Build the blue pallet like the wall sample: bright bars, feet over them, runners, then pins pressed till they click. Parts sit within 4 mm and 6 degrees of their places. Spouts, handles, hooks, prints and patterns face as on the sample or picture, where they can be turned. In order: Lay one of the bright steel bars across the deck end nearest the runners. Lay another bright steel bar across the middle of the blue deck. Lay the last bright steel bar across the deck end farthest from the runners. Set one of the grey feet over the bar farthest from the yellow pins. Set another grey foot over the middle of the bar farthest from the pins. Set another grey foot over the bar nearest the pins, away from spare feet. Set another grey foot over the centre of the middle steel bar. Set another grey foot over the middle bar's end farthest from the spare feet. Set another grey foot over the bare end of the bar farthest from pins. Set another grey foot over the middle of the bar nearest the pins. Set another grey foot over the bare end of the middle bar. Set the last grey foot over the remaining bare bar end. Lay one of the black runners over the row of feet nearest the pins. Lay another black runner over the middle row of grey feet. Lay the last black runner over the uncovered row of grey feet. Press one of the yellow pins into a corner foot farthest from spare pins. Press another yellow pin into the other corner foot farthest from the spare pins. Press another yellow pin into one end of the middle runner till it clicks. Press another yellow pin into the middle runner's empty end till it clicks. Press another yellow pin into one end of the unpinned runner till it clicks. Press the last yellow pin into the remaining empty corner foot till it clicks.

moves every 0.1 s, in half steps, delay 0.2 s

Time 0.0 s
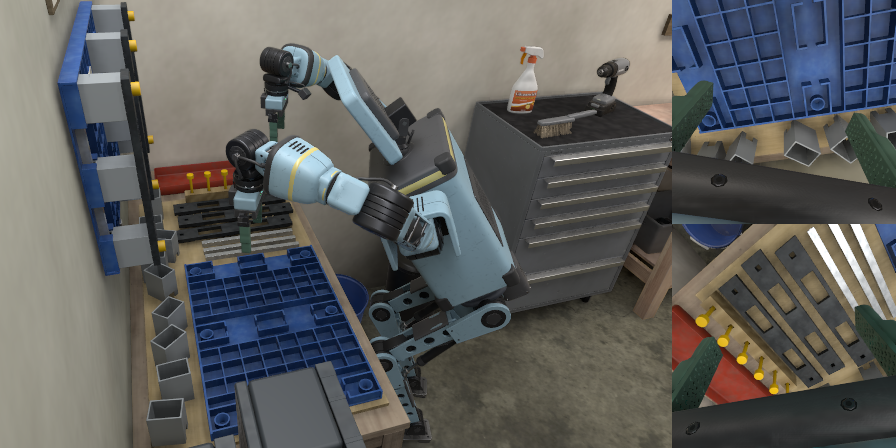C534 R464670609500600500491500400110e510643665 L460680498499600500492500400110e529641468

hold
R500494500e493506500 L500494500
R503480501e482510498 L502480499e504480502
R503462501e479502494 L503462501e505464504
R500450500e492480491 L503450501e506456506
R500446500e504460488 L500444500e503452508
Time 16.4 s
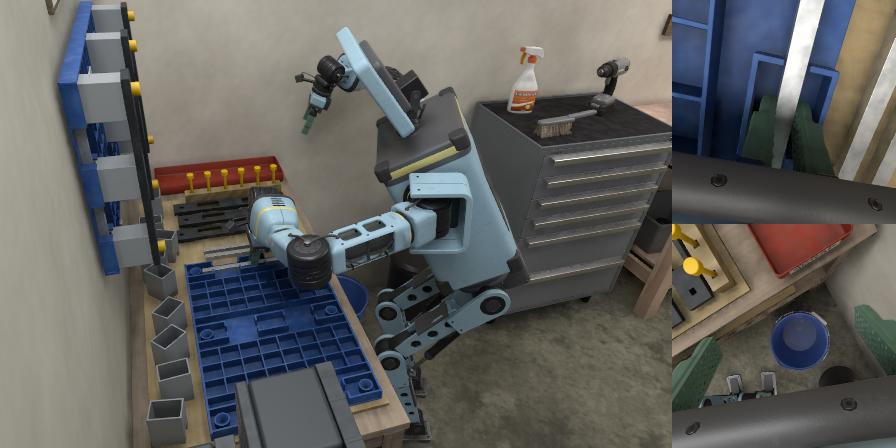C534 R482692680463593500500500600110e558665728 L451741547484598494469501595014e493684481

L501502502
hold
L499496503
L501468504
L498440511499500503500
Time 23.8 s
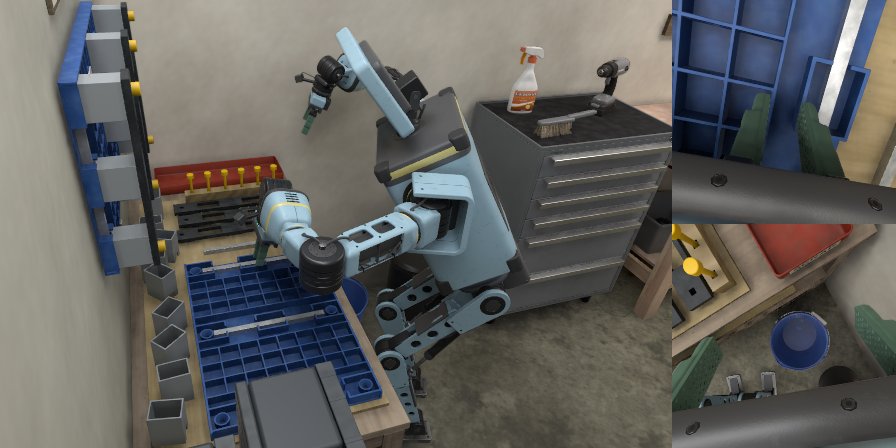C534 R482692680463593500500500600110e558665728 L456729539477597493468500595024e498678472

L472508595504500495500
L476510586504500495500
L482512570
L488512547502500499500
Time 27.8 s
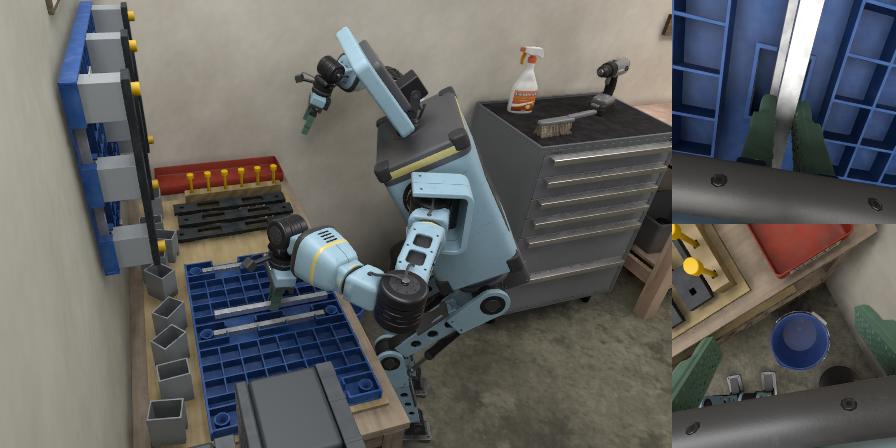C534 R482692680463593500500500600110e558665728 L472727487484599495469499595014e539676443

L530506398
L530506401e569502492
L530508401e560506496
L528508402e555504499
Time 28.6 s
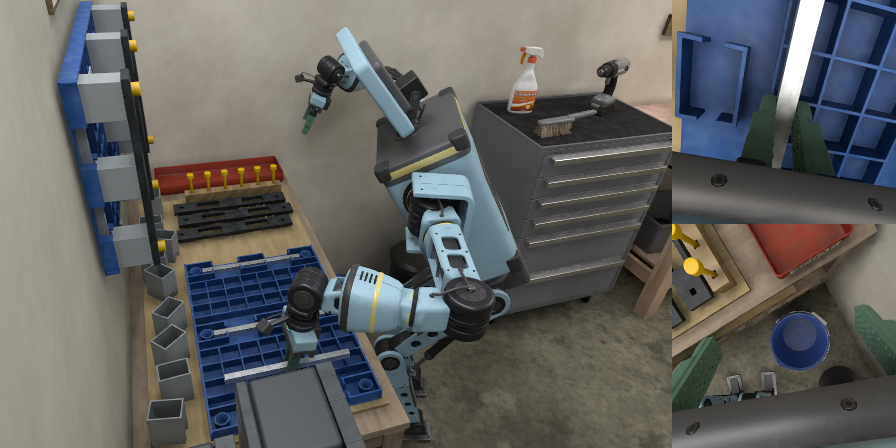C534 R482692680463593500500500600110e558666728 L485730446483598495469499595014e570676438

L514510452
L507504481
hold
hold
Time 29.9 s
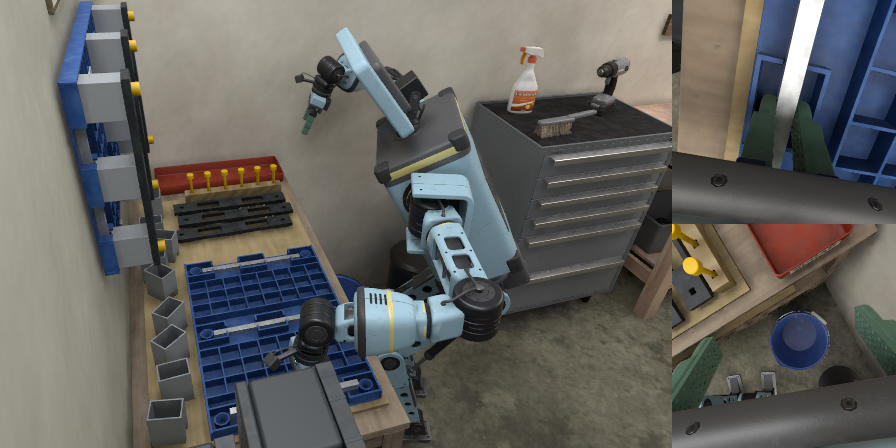C534 R482692680463593500500500600110e558666728 L490737430483598495469500595014e575676439

L500512500
L500504500
hold
hold
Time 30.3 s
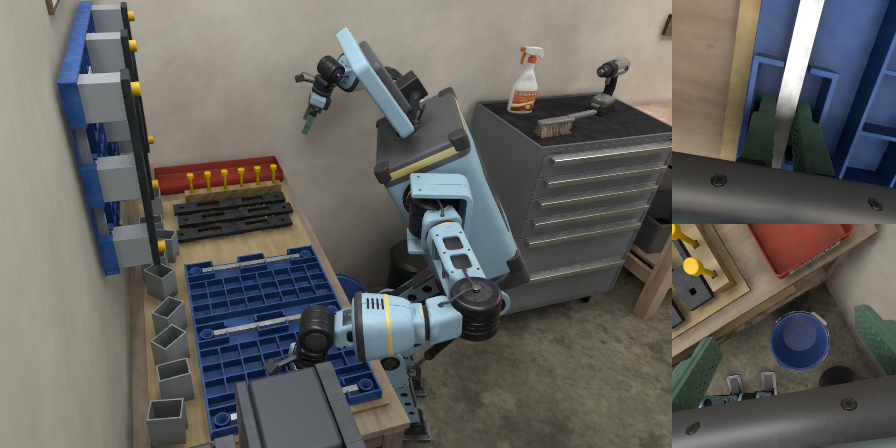C534 R482692680463593500500500600110e558666728 L490742430483598495469500595014e575676439

L500502500499500503510
hold
hold
hold
L498484497
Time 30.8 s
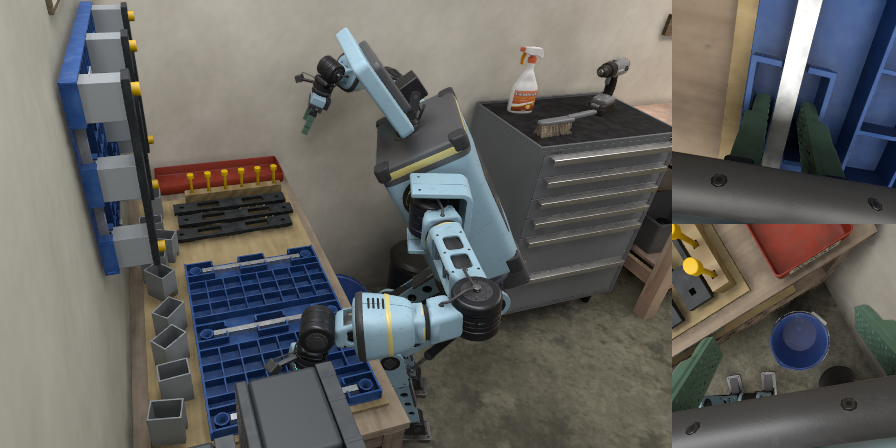C534 R482692680463593500500500600110e558666728 L489742430482598495469499595024e575676439

L492450496498500501500
L467430491497502507500
L435432481495506518500
L408444475494508523500
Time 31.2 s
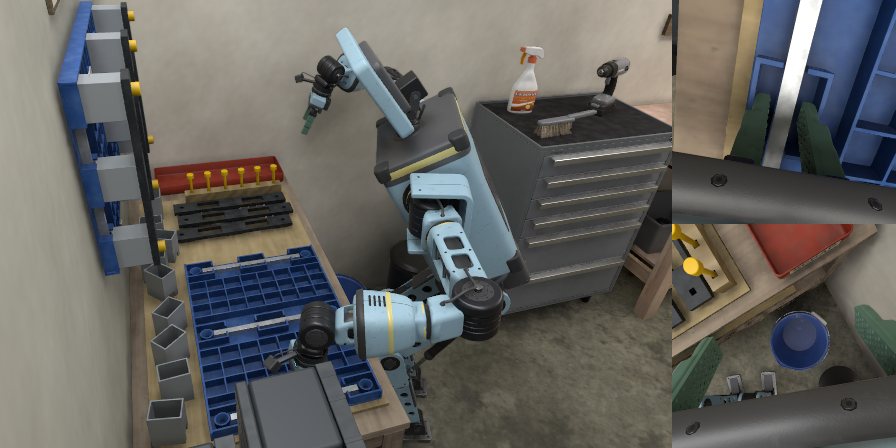C534 R482692680463593500500500600110e558666728 L489737429482598494469500595024e575676439

L396454471492508527500
L392462469492508527500
L392468469493508529500
L390472468492508532500
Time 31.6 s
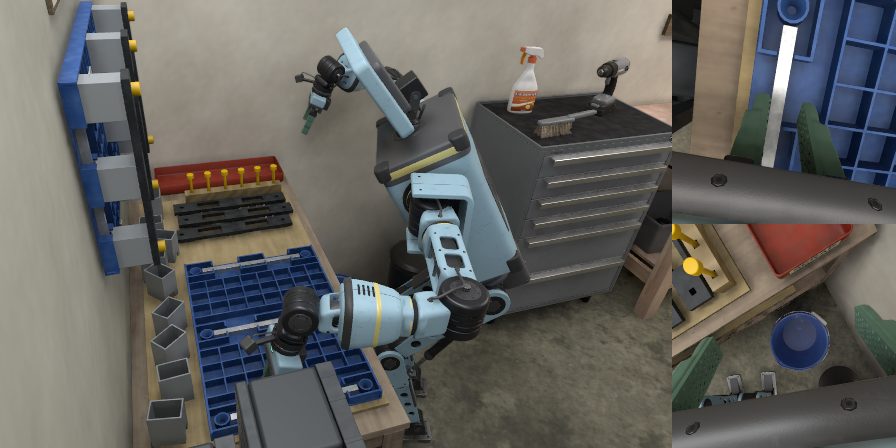C534 R482692680463593500500500600110e558666728 L471724424466594491474499596024e566676438

L390476468492508532500
L391480470493510529500
L392486469493510529500
L406496471494508528500e436502516
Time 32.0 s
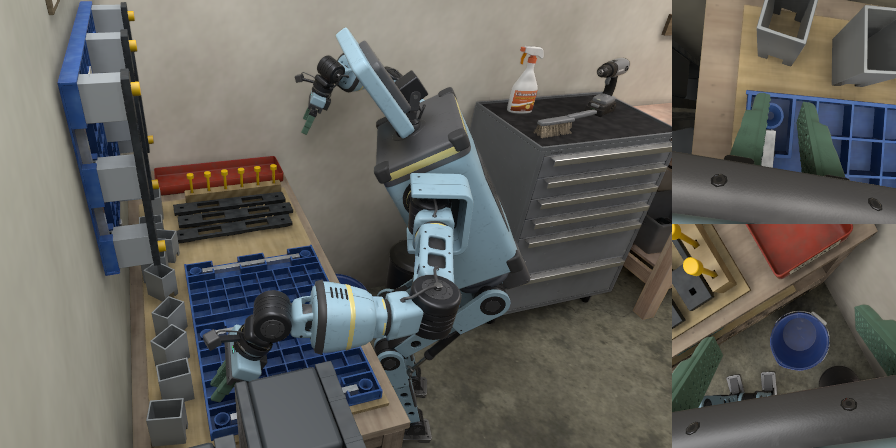C534 R482692680463593500500500600110e558666728 L447717417446584490480499598024e552676439

L425508478496506522500e446502517
L451510485497502514500e461504514
L478508493497500507500e482502505
L496500498499500503500
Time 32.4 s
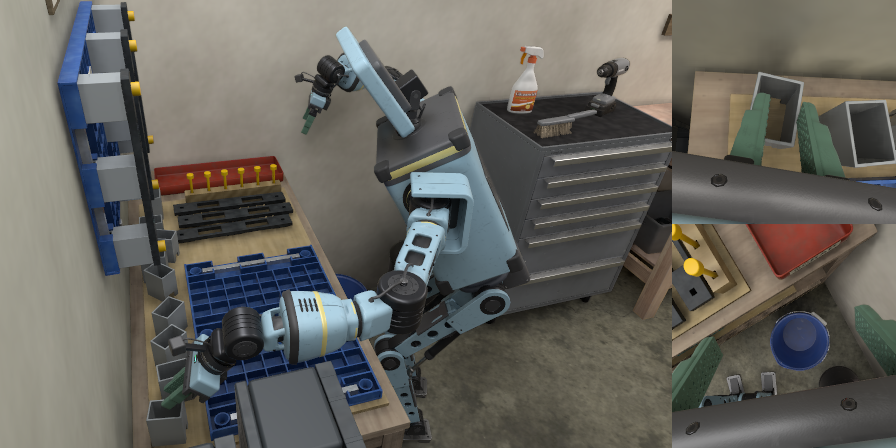C534 R482692680463593500500500600110e558665728 L427716412431572491486500599024e537677443

L502500499
hold
hold
hold
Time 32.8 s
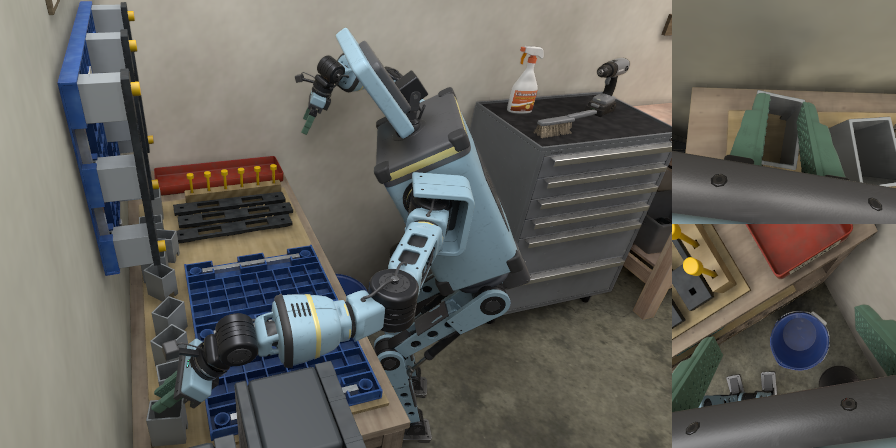C534 R482692680463593500500500600110e558666728 L424717411429570491487500599024e535677444

L500500500500500500538
hold
hold
hold
hold
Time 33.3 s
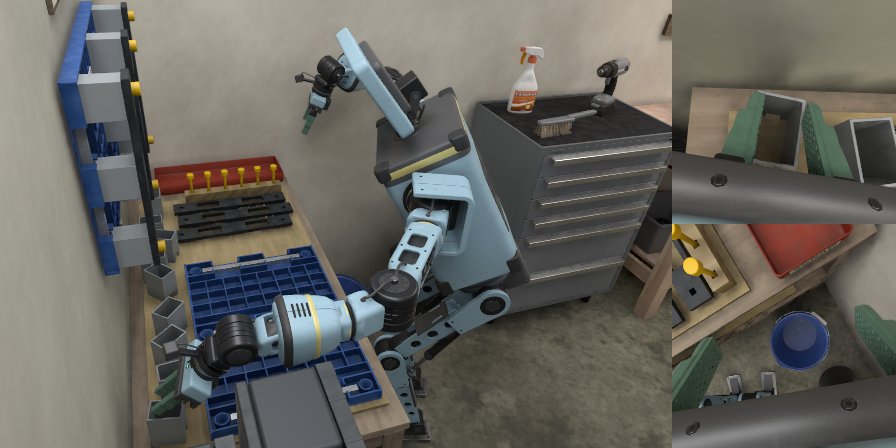C534 R482692680463593500500500600110e558666728 L424717411429570490487500599040e535677444

hold
L500504500
L500526500
L499550498
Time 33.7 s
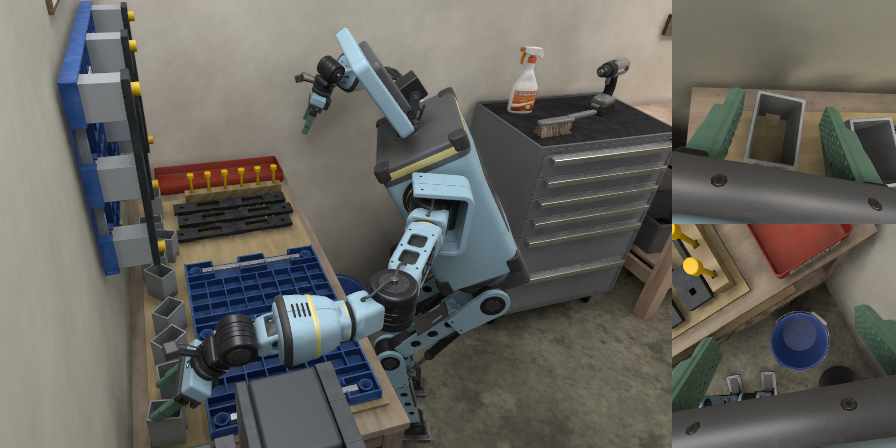C534 R482692680463593500500500600110e558666728 L424717411429570491487500599062e535677444

L499554498
L500542500
L502522499
hold
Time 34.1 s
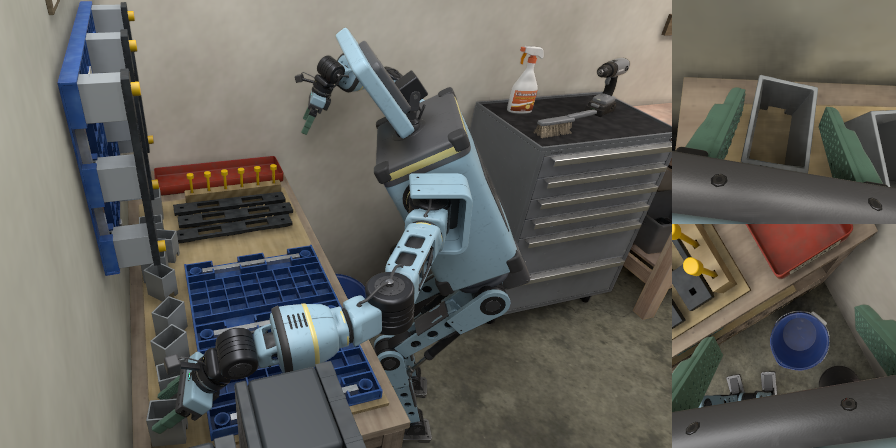C534 R482692680463593500500500600110e558666728 L424726411429570491487500599062e534679444

L500500500
hold
L500500500500500500492
hold
L500500500500500500492
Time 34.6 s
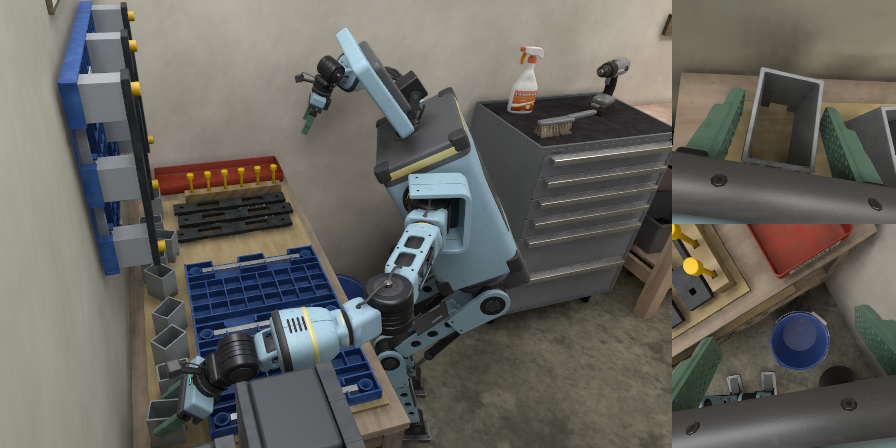C534 R482692680463593500500500600110e558666728 L424728410429570490487500599062e534680445

hold
L500500500500500500492
hold
L503496501
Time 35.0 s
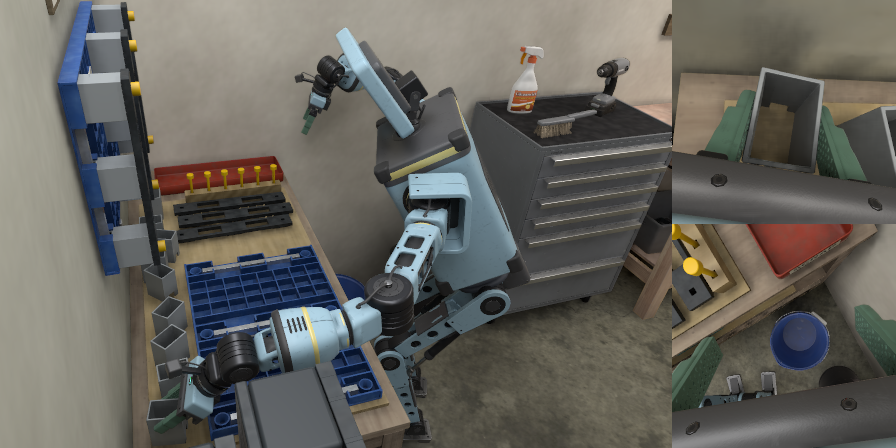C534 R482692680463593500500500600110e558666728 L424728410429570490487500599046e534680445

L515470504500496500500
L532442508500494500500
L557436513500490500500
L577448518500486500500
